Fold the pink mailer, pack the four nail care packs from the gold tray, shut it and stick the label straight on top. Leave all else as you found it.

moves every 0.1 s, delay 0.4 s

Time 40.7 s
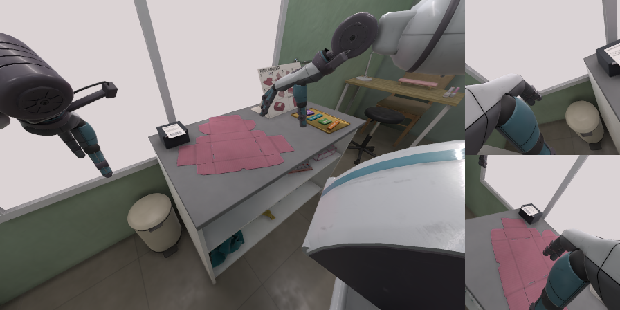C539 R544559373500600501420500561119t521486652i530630654m506630655e656498290 L406568328499600500580501439119t522514652i530370654m506370654e370534213 E447539

hold
R500498500 L500498500e500504500
R500494500e500490499 L500493500e502511503
R500488500e500482498 L501487500e504512505
R500482499e500478499 L501482500e506508505
R501478499e501477499 L500477500500500501500e507504505
R501474500e501477499 L500473500e507500505
R500478500e501479500 L500478500e506497504
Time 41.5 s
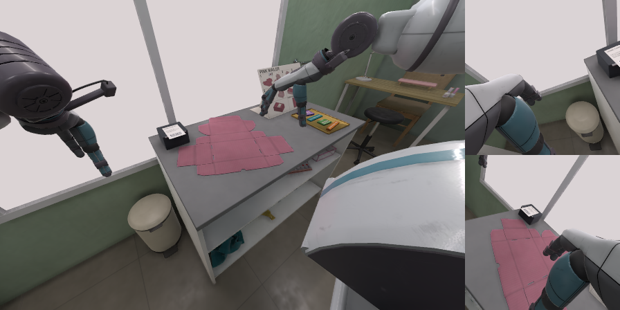C539 R543558374500600501420500560119t521486652i530630654m506630655e655497290 L406567329500600500580501439119t522514652i530370654m506370654e371540214 E447539

R500481500e501481501 L500482500e505495502
R500482501500500501500e502482501 L500483500e505493501
R500479501e502480501 L500479500e505491502
R500478500e501480501 L500477500e506490502
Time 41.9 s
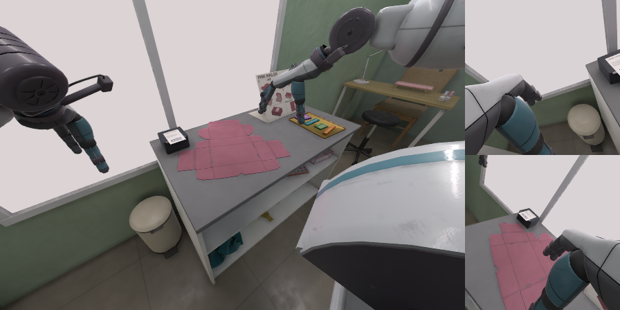C539 R542557375500600501420500561119t521486652i530630654m506630655e653497291 L404565330499600501580501439119t522514652i530370654m506370654e371548217 E447539

R500480499e501481501 L500480500e505490502
R500482500e501482502 L500482501e505490501
R499481500e501481502 L500481501e505490502
R500480500e501481501 L500479500e505490502
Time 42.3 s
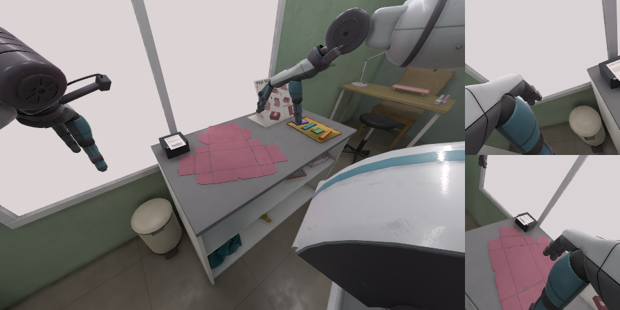C539 R540557376499600501420499561119t521486652i530630654m506630655e652497293 L402565331499600500580501439119t522514652i530370654m506370654e372554219 E447539

R500481500e502482501 L500481500e505490501
R500481500e502482502 L500481500e505490501
R500480500e502481502 L500480500e506490502
R500480500e502480502 L500480500e507490502
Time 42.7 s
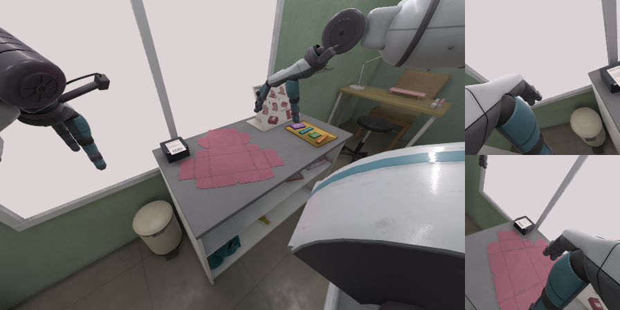C539 R539557377499600501420499560119t521486652i530630654m506630655e651498295 L401565332499600500579501439119t522514652i530370654m506370654e373558222 E447539

R500479500e502479502 L501480500e508491502
R500479500e502478502 L500480500e509492502
R500483500e502478504 L500484500e510494501
R499489500e501480505 L500490501e510498500
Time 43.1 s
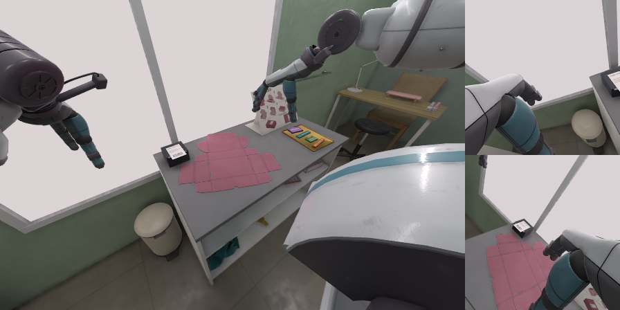C539 R537557379499600501420499561119t521486652i530630654m506630655e650499297 L399565334499600500580501439119t522514652i530370654m506370654e373562224 E447539

R499496501500500499500e500486503 L500498501e510507502
Le506511503
hold
L500497500500500500500
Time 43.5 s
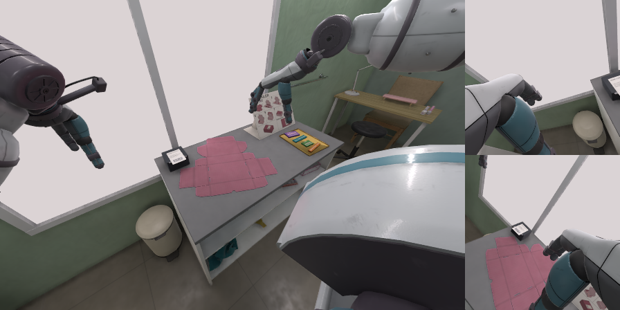C539 R534560381499600501420499560119t521486652i530630654m506630655e648500301 L396568336499600500580501439119t522514652i530370654m506370654e374569227 E447539

hold
hold
hold
B499497499
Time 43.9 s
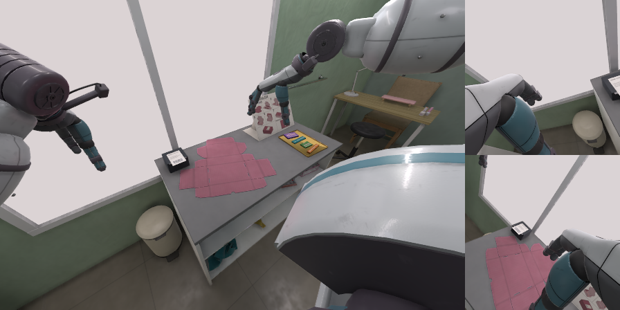C539 R533562382500600501420500560119t521486652i530630654m506630655e647498302 L395571336499600500580501439119t522514652i530370654m506370654e377574228 E447539

B499493497
B498490495
B497487493
B496484492
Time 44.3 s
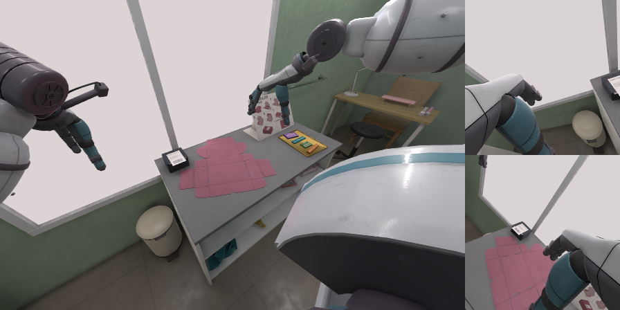C539 R533561382500600501420500560119t521486652i530630654m506630655e647499302 L396570336499600500580501439119t522514652i530370654m506370654e377574228 E447539

B496481491
L500500500 B495479489
B494476487
B493473486
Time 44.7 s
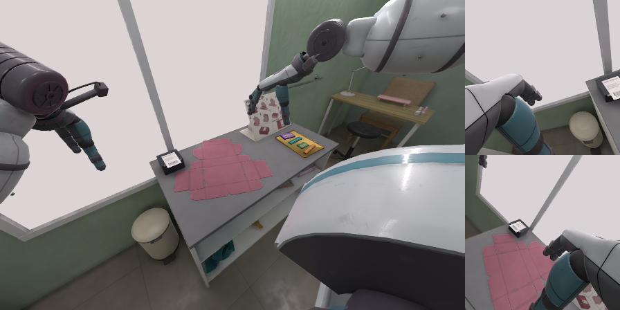C539 R533561382500600501420500560119t521486652i530630654m506630655e647498302 L396570336499600500580500439119t522514652i530370654m506370654e376574227 E447539

B493471486
B493469485
B492467483
R500500500 B492465482
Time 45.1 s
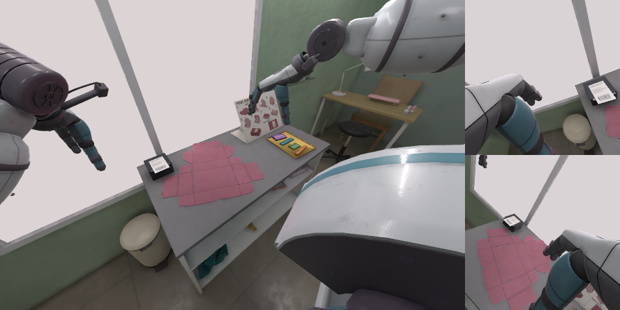C539 R533561382500600501420500560119t521486652i530630654m506630655e646498302 L395570336500600500580500439119t522514652i530370654m506370654e376574227 E447539

B491464482
B491463482
B491462481
B491461480
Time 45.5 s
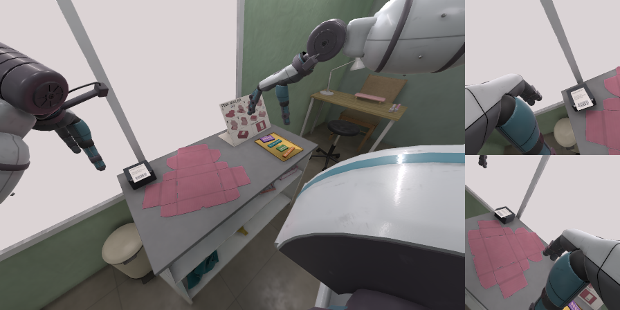C539 R533561382500600501420500560119t521486652i530630654m506630655e648498302 L395570336499600500580500439119t522514652i530370654m506370654e377574228 E447539

B491461480
B490461481
B490461481
B491462481
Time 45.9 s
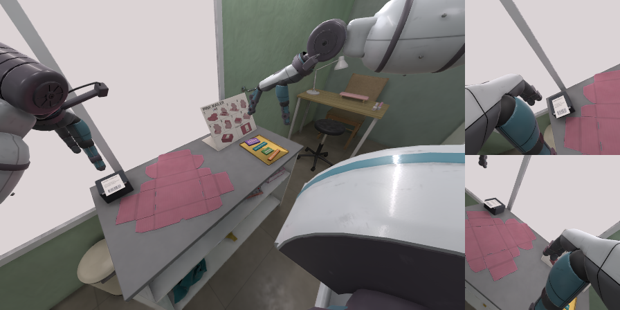C539 R533561382500600501420500561119t521486652i530630654m506630655e645499301 L395570336499600500580501439119t522514652i530370654m506370654e375574226 E447539

B491463481
B491464482
B492465482
B492466483
